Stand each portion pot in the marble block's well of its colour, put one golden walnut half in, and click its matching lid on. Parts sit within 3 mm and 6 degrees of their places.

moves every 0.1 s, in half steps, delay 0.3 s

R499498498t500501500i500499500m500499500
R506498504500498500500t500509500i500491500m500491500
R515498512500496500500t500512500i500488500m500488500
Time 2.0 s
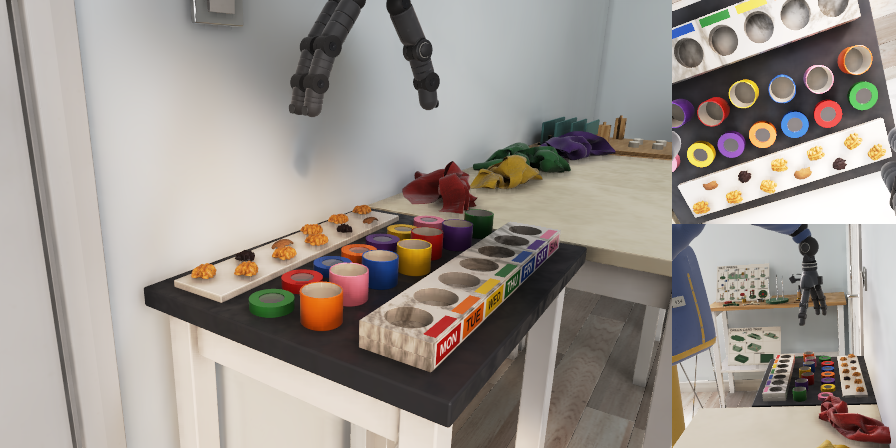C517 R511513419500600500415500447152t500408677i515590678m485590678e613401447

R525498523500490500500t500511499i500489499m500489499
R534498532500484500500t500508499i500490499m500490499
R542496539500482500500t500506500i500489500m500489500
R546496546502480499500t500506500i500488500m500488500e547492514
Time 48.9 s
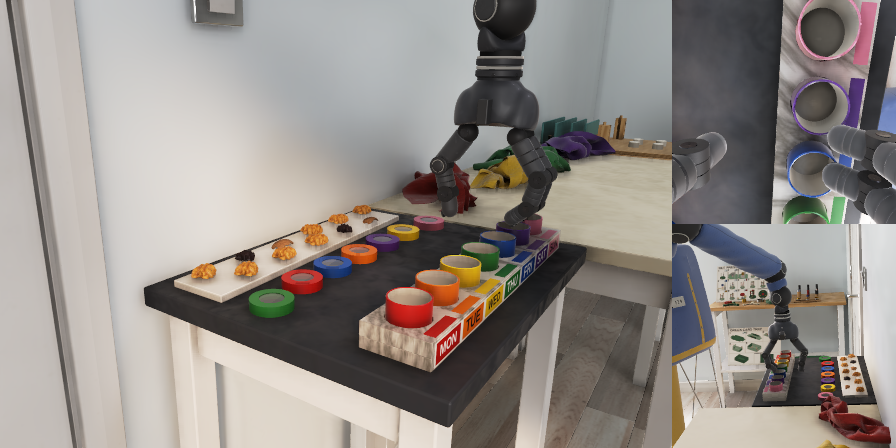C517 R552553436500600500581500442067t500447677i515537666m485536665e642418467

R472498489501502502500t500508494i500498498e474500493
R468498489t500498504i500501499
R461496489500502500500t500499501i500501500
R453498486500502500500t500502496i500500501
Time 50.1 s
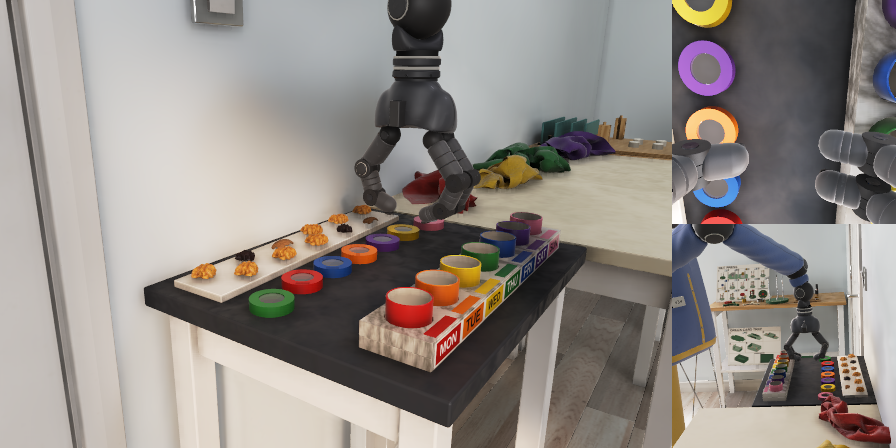C517 R522553428500600500578500437046t500465660i515533660m485533660e613420458

R419498478500504500500e433518469
R417498477501504502500e430516464
R414498476501504502500e431518461
R412500477501506502500e429522458
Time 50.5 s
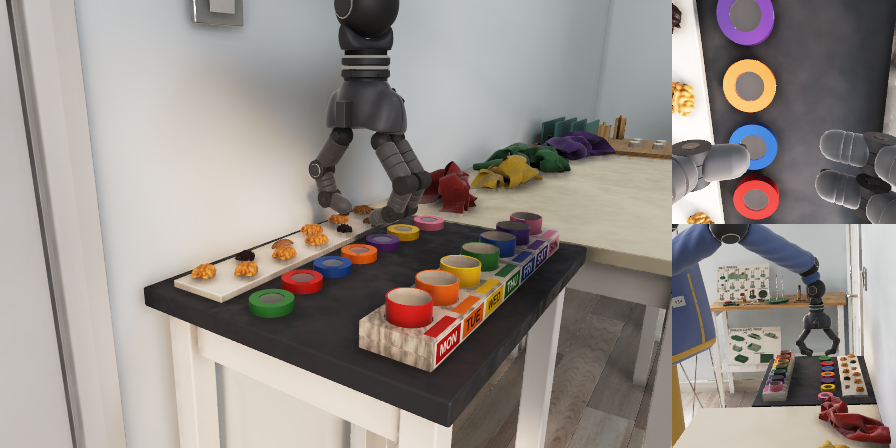C517 R503553423501600500576499435046t500465659i515534660m485533660e598422451

R412508477501506502500
R414522476501504502500
R427534479501504502500
R453542486
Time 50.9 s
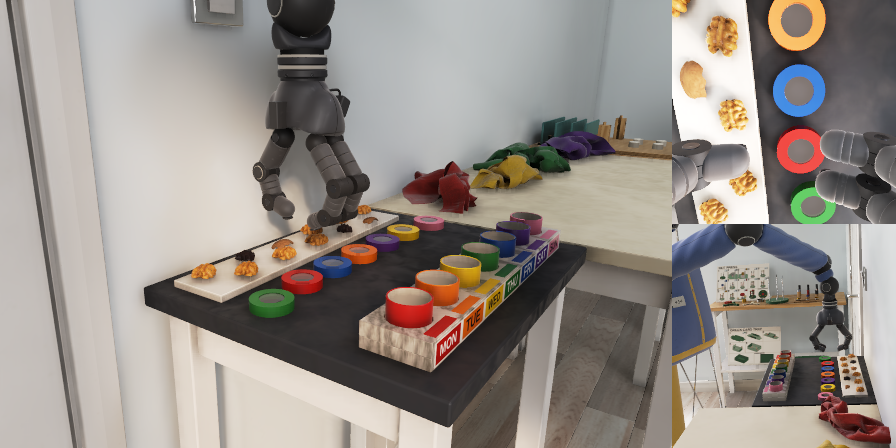C517 R486553419501600500573499432046t500465659i515534660m485533660e582427441

R478538493501502502500
R495518498
R501502497
hold
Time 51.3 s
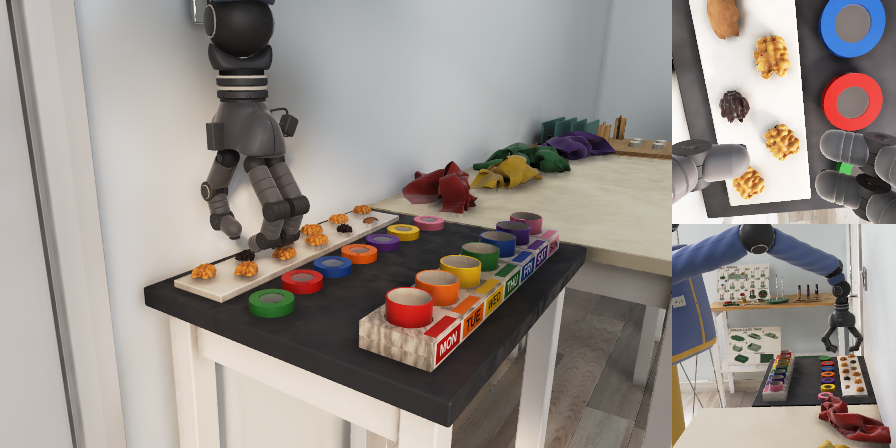C517 R472562416501600499572499430046t500465659i515534660m485533660e571435435

hold
hold
hold
R502498499
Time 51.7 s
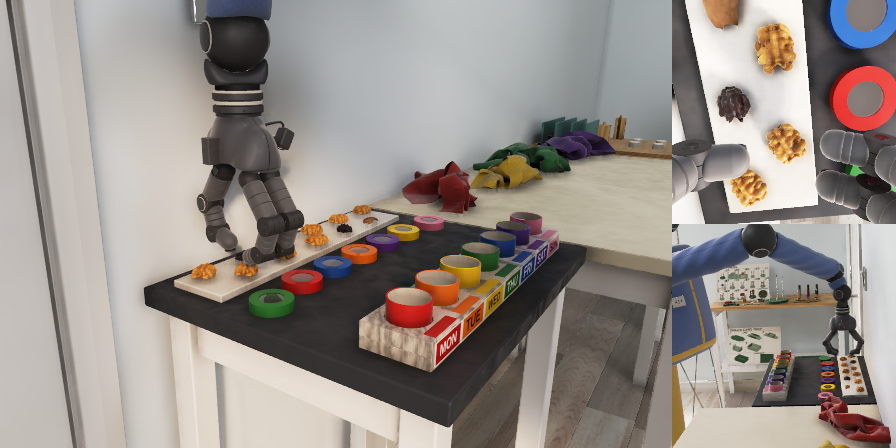C517 R472563416500600500571500430046t500465659i515534660m485533660e571435435

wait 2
Ri500499500m500499500
R502502499
R502506499t500499500
R501510497t500503500i500496500m500497500
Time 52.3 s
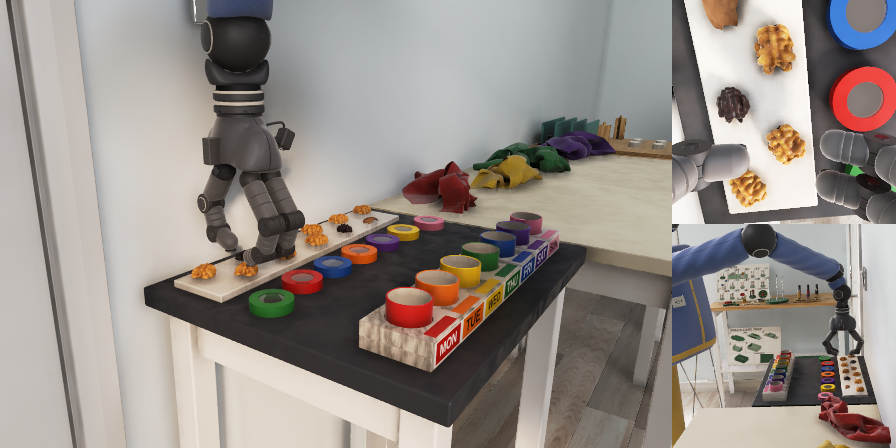C517 R472563416500600500571500430046t500465659i515533660m485533660e571435435

R501510497m500497500
R501508497
R501508497t500502499i500499500
R501508497t500501499
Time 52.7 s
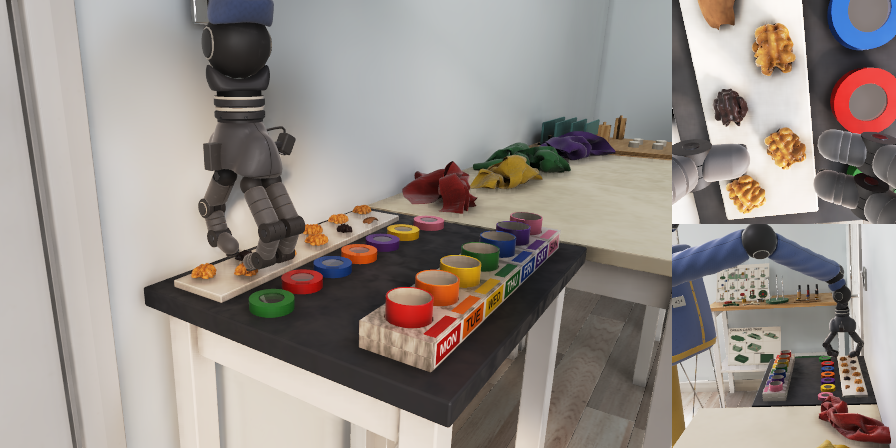C517 R472565416500600500571500430041t500467659i515530660m485531660e571437436

R500508500t500501500
R500508500
R501510497
R501510497
